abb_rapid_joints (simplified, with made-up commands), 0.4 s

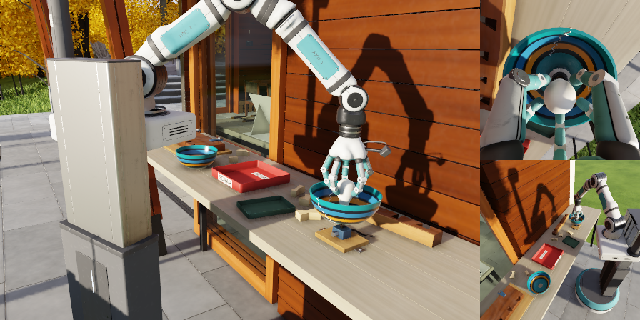R joints 62 45 91 0 43 166, 337 -517 169, 0 0 -100, -67 74 0, 62, tips 0 -39 146, 37 -12 146, 23 32 146, -23 31 146, -37 -12 146. Torso joints 862. Base. Camera -669 -878 547, 78 57 -28, 59 -81 1
MoveAbsJ [61.9,45.4,91.3,0.0,43.1,166.1], v10, fine, tool0;
g_MoveTo 61.6;
Set_thumb [0.0,-39.0,146.2];
Set_index [37.2,-12.1,146.3];
Set_middle [22.8,31.6,146.0];
Set_ring [-22.6,31.0,146.1];
Set_little [-36.9,-12.2,146.3];
Set_torso [861.7];
Set_base [0.0,0.0,0.0];

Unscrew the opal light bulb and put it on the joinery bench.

MoveAbsJ [61.8,45.4,91.2,0.1,43.2,166.2], v10, fine, tool0;
g_MoveTo 51.6;
Set_thumb [0.0,-33.0,146.2];
Set_index [31.2,-10.1,146.3];
Set_middle [19.8,26.7,146.0];
Set_ring [-18.6,26.0,146.1];
Set_little [-30.9,-10.2,146.3];
Set_base [-0.1,0.2,0.0];
